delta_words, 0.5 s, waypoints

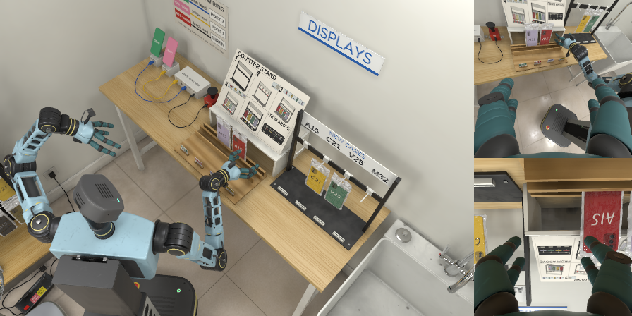R 53 1426 950, 68 29 67, -70 0 71, 92, tips 19 -54 131, 19 54 131, -19 54 131, -19 -54 131. L -454 1161 870, 72 67 15, 40 -23 -89, 112, tips 19 66 131, 19 -66 131, -19 -66 131, -19 66 131. Base. Camera 1587, 1 83 56, 100 -1 0

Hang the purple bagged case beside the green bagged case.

R left 138 down 14 away 166 tipaway 1 tipright 1 open 1t500500500i500500500m500500500r500501500 L left 1 tipaway 0 B500500500
